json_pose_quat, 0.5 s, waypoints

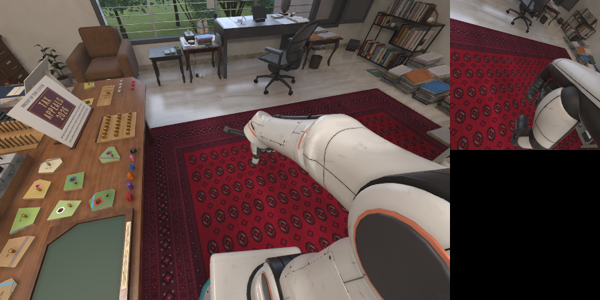R 520 -31 217, 0 0 -100, 86 -50 -1, 19, tips 24 38 155, 24 95 156, 9 62 106, -14 57 94, -31 55 85. Base. Camera 21 150 808, 68 -5 -73, -8 -100 0
{"arm": {"position": [0.520, -0.031, 0.217], "rotation": [0.002, -0.867, -0.498, 0.001], "gripper": 0.019, "thumb": [0.024, 0.038, 0.155], "index": [0.024, 0.095, 0.156], "middle": [0.009, 0.062, 0.106], "ring": [-0.014, 0.057, 0.094], "little": [-0.031, 0.055, 0.085]}, "base": [0.000, 0.000, 0.000]}

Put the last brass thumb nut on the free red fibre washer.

{"arm": {"position": [0.519, -0.031, 0.217], "rotation": [0.001, -0.867, -0.498, 0.000], "ring": [-0.015, 0.057, 0.093], "little": [-0.030, 0.055, 0.085]}, "base": [0.064, 0.006, 0.146]}
